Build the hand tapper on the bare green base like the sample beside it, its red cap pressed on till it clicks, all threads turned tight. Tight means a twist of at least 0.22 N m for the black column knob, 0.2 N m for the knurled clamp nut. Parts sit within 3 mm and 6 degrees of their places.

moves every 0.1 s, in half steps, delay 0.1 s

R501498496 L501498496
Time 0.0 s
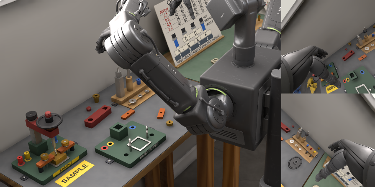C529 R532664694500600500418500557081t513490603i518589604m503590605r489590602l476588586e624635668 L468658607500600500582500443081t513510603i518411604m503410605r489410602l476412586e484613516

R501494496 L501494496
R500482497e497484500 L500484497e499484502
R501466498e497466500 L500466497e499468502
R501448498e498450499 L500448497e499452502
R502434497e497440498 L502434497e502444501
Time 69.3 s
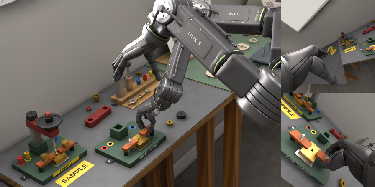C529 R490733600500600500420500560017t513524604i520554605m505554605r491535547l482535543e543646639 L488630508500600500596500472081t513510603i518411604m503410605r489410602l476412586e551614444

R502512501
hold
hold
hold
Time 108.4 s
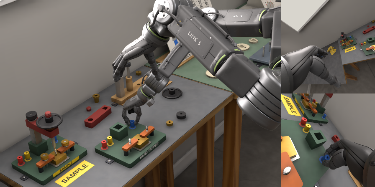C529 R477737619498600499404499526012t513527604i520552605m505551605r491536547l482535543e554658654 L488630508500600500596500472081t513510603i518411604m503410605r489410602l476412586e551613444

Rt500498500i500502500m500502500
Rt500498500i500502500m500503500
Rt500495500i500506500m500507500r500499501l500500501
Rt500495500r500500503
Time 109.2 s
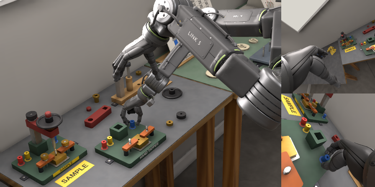C529 R477737619498600499404499526026t513520604i520559605m505559606r491534551l482533546e554658654 L488630508500600500596500472081t513510603i518411604m503410605r489410602l476412586e551613444

R502470501
R504462501r500500502l500500501
R503462502
R504474501r500500501
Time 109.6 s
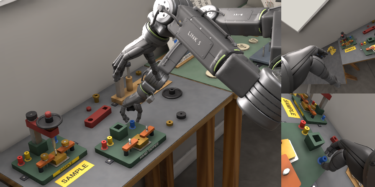C529 R477733619498600499404499526027t513520604i520559605m505559606r492534554l482533549e554657655 L488630508500600500596500472081t513510603i518411604m503410605r489410602l476412586e551613444

Rl500500501
hold
hold
hold
hold
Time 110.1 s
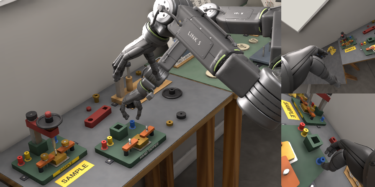C529 R477731619498600499404499526027t513520604i520559605m505559606r492534555l482533550e555655656 L488630508500600500596500472081t513510603i518411604m503410605r489410602l476412586e551613444

hold
R501498498
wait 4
Rt500499500i499501500m500500499
Rt500492501i499509502m499493495
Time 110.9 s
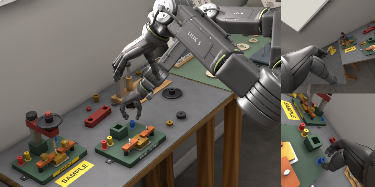C529 R477731619498600499404499526027t513520604i520559605m505559606r492534555l482533550e554655656 L488630508500600500596500472081t513510603i518411604m503410605r489410602l476412586e551613444

Rt500482501i497519501m499482481
Rt500475500i496525499m500479466
Rt500477498i495520497m500486467
Ri495511497
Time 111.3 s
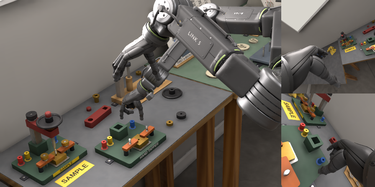C529 R477731619498600499404499526048t513499605i517582606m504538578r492534555l482533550e554655656 L488630508500600500596500472081t513510603i518411604m503410605r489410602l476412586e551613444

Rm501500491
hold
Rm500501498
Rm500500499
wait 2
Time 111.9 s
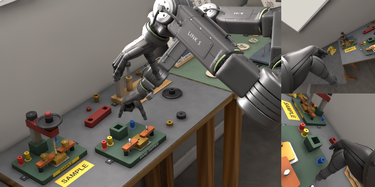C529 R477731619498600499404499526060t513489603i513588604m505537563r492534555l482533550e554655656 L488630508500600500596500472081t513510603i518411604m503410605r489410602l476412586e551613444

R505488516499504502500t500508501i500496501e504488508
R507478533499508502500t500514501i500490501
R508476552500522500500t500515501i500488501
R510480563500536500500t500513500i500491499
R511488574501546498500t500513500i500491499
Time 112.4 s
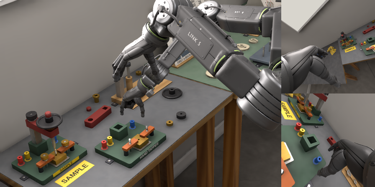C529 R477729623498600498405498530043t513502604i513577606m505537563r492534555l482533550e556653658 L488630508500600500596500472081t513510603i518411604m503410605r489410602l476412586e551614444

R512494583503550500500t500508500i500489500
R514498591503550500500t500505500i500492500e515498514
R514498594503550500500t500502500i500495500e512498511
R516498595502552501500t500502500i500496500e510498510
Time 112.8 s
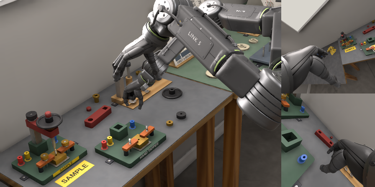C529 R478727635498600499415499553025t513513604i513565605m505537563r492534555l482533550e558653661 L488630508500600500596500472081t513510603i518411604m503410605r489410602l476412586e551614444

R516498595502552501500t500503500
R516498595503552500500t500503500i500496500m500500499
R516498595503550500500t500501500i500499500
R514498597503550500500t500503500i500496500
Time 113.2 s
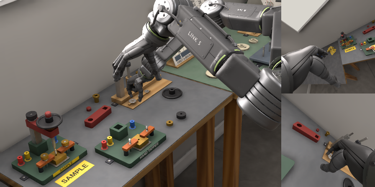C529 R480727650498600501434498575020t513516604i513561605m505536562r492534555l482533550e560653663 L488630508500600500596500472081t513510603i518411604m503410605r489410602l476412586e551614444

R514498594503550500500t500501500i500501500
R514500591503552500500m500500501e493506492
R512502583503550500500t500499500
R513506573502548501500
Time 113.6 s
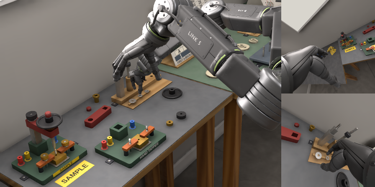C529 R482727665499600502457497590019t513518605i513561605m505536562r492534555l482533550e561654663 L488630508500600500596500472081t513510603i518411604m503410605r489410602l476412586e551614444

R510510563502540501500
R510516550502528501500
R506522538
R505524524
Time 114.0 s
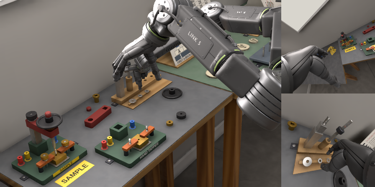C529 R484729676499600503479497598020t513517605i513562605m505536563r492534555l482533550e559656661 L488630508500600500596500472081t513510603i518411604m503410605r489410602l476412586e551614444

R503522512
R504514505
R504508501
R503504500
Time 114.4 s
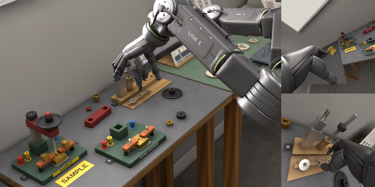C529 R484732679499600503481497598020t513517605i513562605m505536563r492534555l482533550e559659660 L488630508500600500596500472081t513510603i518411604m503410605r489410602l476412586e552614444

hold
R503500500
hold
hold
R504524501t500503500i500497500
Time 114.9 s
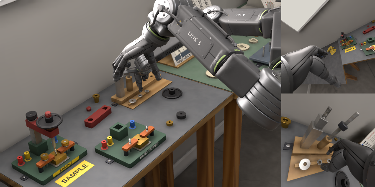C529 R484733679499600504481496598020t513517605i513562605m505536563r492534555l482533550e559659660 L488630508500600500596500472081t513510603i518411604m503410605r489410602l476412586e551614444

R507546500t500504499m500500499
R507558500t501509499i501492499m500500498r500501498l501500498
R504552501t500501500i500498500m499500500r500500501l501500500
R503534500500500500500t500504499i500495499m500500499r500500499l500500499
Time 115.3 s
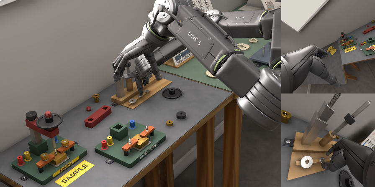C529 R485740679499600503481496598011t513523604i513556605m505536561r492534554l482533549e558662659 L488630508500600500596500472081t513510603i518411604m503410605r489410602l476412586e551614444

Rt499497500i499503500m500500501r500500501l500500501
R503504500
Rt500500501i500499501
Rt500503501
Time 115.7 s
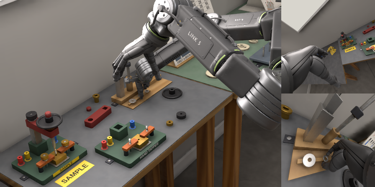C529 R485743679499600503481496598014t513521604i513558605m505536562r492534555l482533550e558665657 L488630508500600500596500472081t513510603i518411604m503410605r489410602l476412586e551614444

Ri500496500
Rt500505500i500494500
Rt500505500i500494500
Rt500502499i500498499
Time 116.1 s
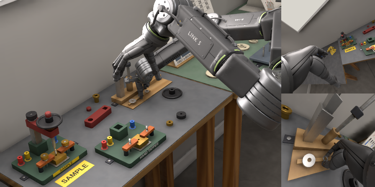C529 R485743679499600503481496598008t513524605i513554606m505536562r492534555l482533550e558665657 L488630508500600500596500472081t513510603i518411604m503410605r489410602l476412586e551614444

Rt500506498i501494497m500500499r500500499l500500499
Rt501511496i502490496m500500497r500500497l500500498
R502496497t501513496i502489496
R500482480500496500500t501510497i501491497m500500497l501500498e496484502
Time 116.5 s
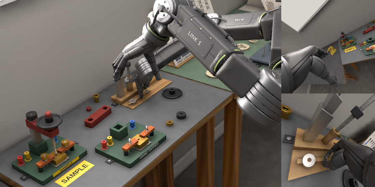C529 R485743679499600503481496598007t513525604i513553605m505537560r492534553l482533549e558665657 L488630508500600500596500472081t513510603i518411604m503410605r489410602l476412586e551614444

R499466459500490500500t500505499i500494499m500500497r500500498l501500498e497472508
R494458425500478500500t500504499i500496499r500500498e500462510
R493458394500466500500m500500498r500500498l500500498
R490464372500458500500t501505499i501494499r500501498
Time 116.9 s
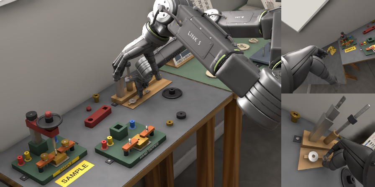C529 R484738672499600504475496597007t512525604i513553605m505537557r492534551l483533547e558662658 L488630508500600500596500472081t513510603i518411604m503410605r489410602l476412586e552614444

R490468359500454500500t501507498i501493498m500500498l500501499
R487470352498454499500t501508498i501492498l500501499e476480479
R487472352498454499500t501510497i501491497m500501498r500501498l500501498e475480473
R486470351498454499500t501511497i501490497e468482466
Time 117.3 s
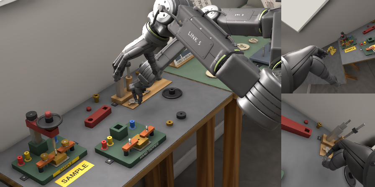C529 R482733650498600504452496588007t513525604i513553605m505537555r492535549l482534545e556658658 L488630508500600500596500472081t513510603i518411604m503410605r489410602l476412586e551614444

R487472352500454500500t501512497i502489497m500501498e466486459
R487472352500454500500t501510497i501491497r500501499e466488456
R487470352499454502500t501508498i501492498l500501499e465488453
R487472352497454500500t501504499i501495499e464490448
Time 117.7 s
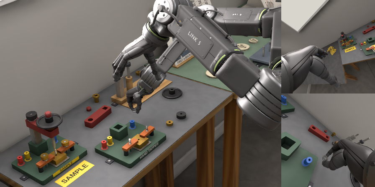C529 R479729626498600503432496573007t513526604i513553605m505538553r492536548l482535543e551655652 L488630508500600500596500472081t513510603i518411604m503410605r489410602l476412586e551614444

R488470350497454500500m500499502r500500501l500500501e464490442
R487470352498454499500t500505499i501494498e463490434
R489474353500454500500t500504499i501495498r500499502l501499502e467492435
R490480369500456500500t500505499m500500501e472496438
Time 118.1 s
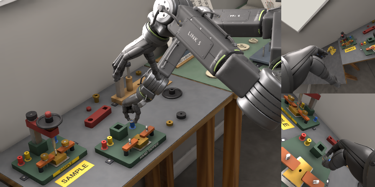C529 R477725602497600502416497554008t513525604i513553605m505537555r492536548l482535544e546653643 L488630508500600500596500472081t513510603i518411604m503410605r489410602l476412586e551614444

R492490388499460502500m500500501e475500443
R495502421499472502500t500506499i500494499
R497514448i500495499
R501520473t501505499
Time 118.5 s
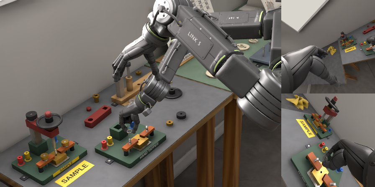C529 R475723585497600502407496535007t513525604i513553605m505537556r492535549l482534545e541652634 L488630508500600500596500472081t513510603i518411604m503410605r489410602l476412586e551614444

R501520488
R502514497
R503508500
hold
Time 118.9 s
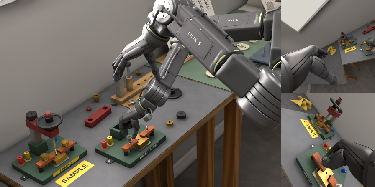C529 R475727582497600501406496534007t513525605i513553605m505537556r492535549l482534545e540655631 L488630508500600500596500472081t513510603i518411604m503410605r489410602l476412586e551614444

hold
hold
R503500502
hold
hold
R502500501
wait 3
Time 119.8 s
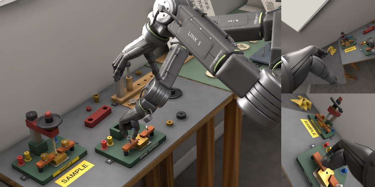C529 R475727582497600501406496534007t513525605i513553605m505537556r492535549l482534545e541655631 L488630508500600500596500472081t513510603i518411604m503410605r489410602l476412586e551614444

R503498502498500499500
R503498502496500499500
R502500504492500497500
R502502504
R502504504
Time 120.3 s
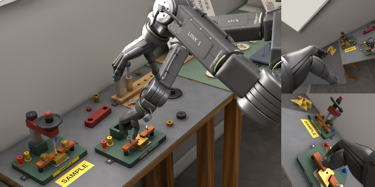C529 R475727582497600500406498534007t513525605i513553605m505537556r492535549l482534545e541656632 L488630508500600500596500472081t513510603i518411604m503410605r489410602l476412586e551614444

R503504502t499505499
R503504502
R503508502
R502510501
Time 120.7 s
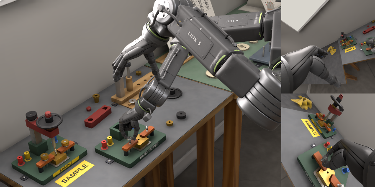C529 R475728583498600498406499534008t512525605i513553605m505537556r492535549l482534545e541656632 L488630508500600500596500472081t513510603i518411604m503410605r489410602l476412586e551614444

R503512500
R503512500
R504514501
R503514502
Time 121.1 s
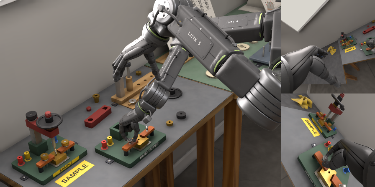C529 R475730582498600498406499534008t512525605i513553605m505537556r492535549l482534545e541657632 L488630508500600500596500472081t513510603i518411604m503410605r489410602l476412586e551614444

hold
hold
Rt502505499
hold
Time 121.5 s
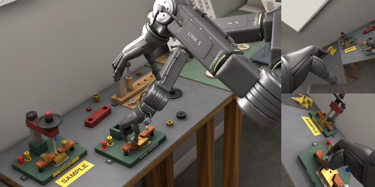C529 R475732583498600498406499534007t512525605i513553605m505537556r492535549l482534545e541659631 L488630508500600500596500472081t513510603i518411604m503410605r489410602l476412586e551614444

hold
Rt500503499i500498499
Rt499500500i500499500
Rt499499500i500501500
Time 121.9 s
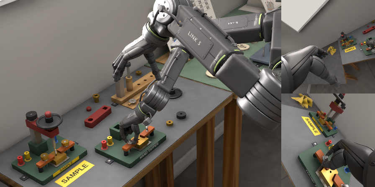C529 R475732583498600498406499534008t513525605i513553605m505537556r492535549l482534545e541659631 L488630508500600500596500472081t513510603i518411604m503410605r489410602l476412586e551614444

Rt499498500i500502500
Rt500498500i500502500
Rt500497500i500503500
Rt500496500i500504500m500500502r500500502l500500501
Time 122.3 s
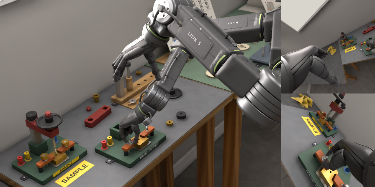C529 R475732583498600498406499534011t512523605i513555605m505537556r492535549l482534545e541659631 L488630508500600500596500472081t513510603i518411604m503410605r489410602l476412586e551614444

Rm500501503l500500502
Rm500500505l500500503
Rr500500502l500500501
R504486505t501500500m500500502l500500501
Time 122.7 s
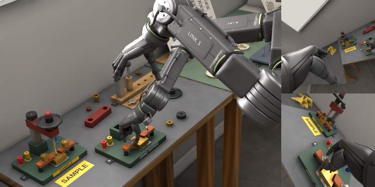C529 R475732583498600498406499534017t512519605i513559605m505537559r492535551l482534547e541659631 L488630508500600500596500472081t513510603i518411604m503410605r489410602l476412586e551614444

R504466511m500500502l500500501
R508454536500508500500t501498500i500502500r499500502e507468530
R514458571500520500500t500498500e512468544
R518474605500534500500l500499501e522476560
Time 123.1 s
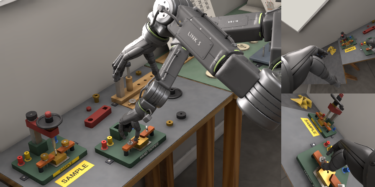C529 R475728584498600498406499535017t513519605i513560605m506537562r492535553l482534548e542656633 L488630508500600500596500472081t513510603i518411604m503410605r489410602l476412586e551614444

R524488629500542500500r500499501e529486567
R525496642501544498500e535494570
R527500649503546500500l500500501e541494572
R527502652503546500500r500500501e542496567
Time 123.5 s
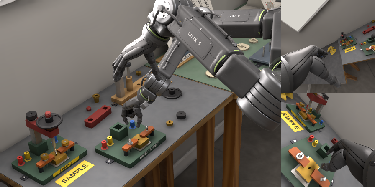C529 R478725602498600498415499553019t513517605i513561605m505537562r491534555l482533549e546653644 L488630508500600500596500472081t513510603i518411604m503410605r489410602l476412586e551614444

R527502652503546500500l501500501e539488560
R527502652503546500500e537478551
R526502651501546498500e535480547
R526502651503546500500e536488542
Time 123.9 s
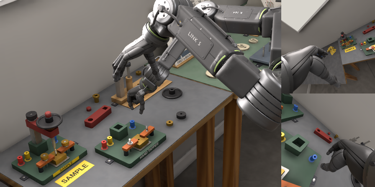C529 R482726626498600500431498572019t513517605i513562605m505537562r491534556l482533550e552651654 L488630508500600500596500472081t513510603i518411604m503410605r489410602l476412586e552614444

R526504651501546498500e538498542
R526500651503546500500e535502537
R527502652503546500500e531504531
R527502652503546500500e528508526
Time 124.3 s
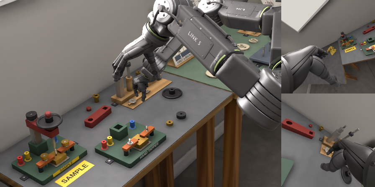C529 R485726650498600501451498587019t513517605i513562605m505537562r491534556l482533550e559650661 L488630508500600500596500472081t513510603i518411604m503410605r489410602l476412586e551614444

R526502651503548500500e521510519
R526504641503546500500e516512512
R524510624503542500500
R518516595503532500500
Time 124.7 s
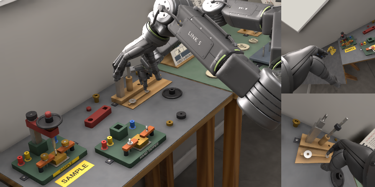C529 R489727674499600502475498597019t513517605i513562605m505537562r491534556l482533550e563651665 L488630508500600500596500472081t513510603i518411604m503410605r489410602l476412586e551614444

R512524567
R508526539
R505524519
R505518506
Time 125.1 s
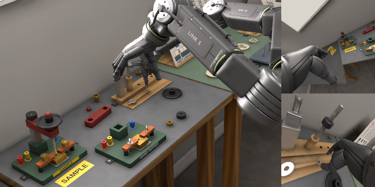C529 R491730687500600503488497599019t513517605i513562605m505537562r491534556l482533550e563654665 L488630508500600500596500472081t513510603i518411604m503410605r489410602l476412586e552614444

R504512501
R503506500
hold
hold
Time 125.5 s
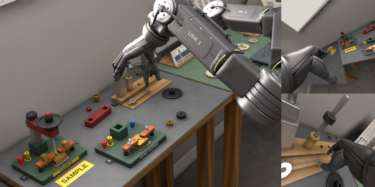C529 R492733687500600503488497599019t513517605i513562605m505537562r491534556l482533550e563656665 L488630508500600500596500472081t513510603i518411604m503410605r489410602l476412586e552614444

hold
R503524500t500502500i500499500
R504546498t500507499i500494499m500500499r500500499l500500499
R506558499t500502500i500498500m499500500
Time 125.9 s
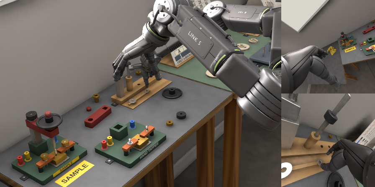C529 R491735687500600504488496599018t513518605i513561605m505537562r491534556l482533550e563656665 L488630508500600500596500472081t513510603i518411604m503410605r489410602l476412586e551614444

R504552501t500504499i500497499
R504534501t500499500i500501500m500500501
R503518500r500500501l500500501
hold
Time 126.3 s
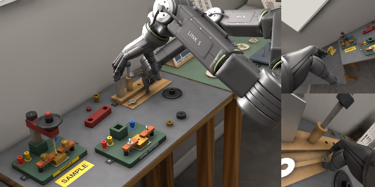C529 R492743688500600504488496599013t513522604i513558605m505537562r491534555l482533550e561662662 L488630508500600500596500472081t513510603i518411604m503410605r489410602l476412586e551614444

Rt500502500i500499500
Rt500504500i500497500
Rt500504500
Rt500504500i500497500
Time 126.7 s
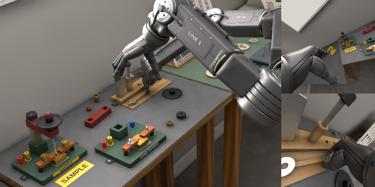C529 R492743687500600504488496599011t513523604i513557605m505537563r491534556l482533550e561662662 L488630508500600500596500472081t513510603i518411604m503410605r489410602l476412586e552614444

Rt500503500i500497500
Rt500499500i500497500
R503498500500502500500t500501500i500499500
Rt500506498i500496499m500500498r500500498l500500498
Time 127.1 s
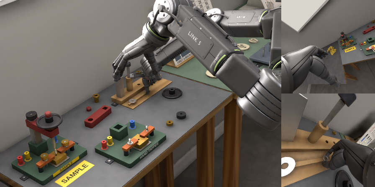C529 R492743687500600504488496599009t513524605i513555605m505537563r491534556l482533550e561662662 L488630508500600500596500472081t513510603i518411604m503410605r489410602l476412586e552614444

R502496497500500500500t501508498m500500497
R501480483500496500500i501494498r500500497l501500498
R501466463500490500500m500500497l501500498e504470511
R500458434500478500500r500500498e508462516
